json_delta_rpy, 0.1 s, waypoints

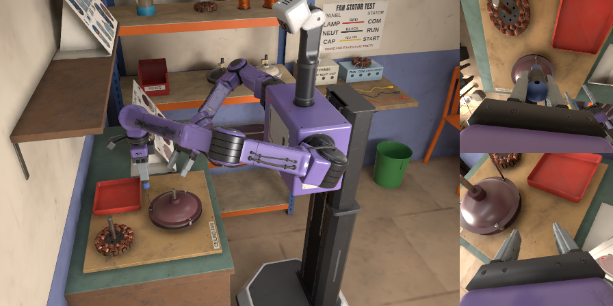R 466 -203 88, 57 42 -71, 59 -81 0, 66. L 579 -23 219, -2 -1 -100, -7 -100 1, 33. Base. Camera 510 1072 988, -17 -82 -55, -98 21 -1

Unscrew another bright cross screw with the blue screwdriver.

{"right": {"position": {"x": -0.1, "y": -0.7, "z": -0.4}, "rotation": {"roll": 0.4, "pitch": -0.3, "yaw": -0.4}}, "left": {"position": {"x": -0.7, "y": -0.3, "z": -2.2}, "rotation": {"roll": 0.4, "pitch": -0.1, "yaw": 59.8}, "grip": 0.00}}
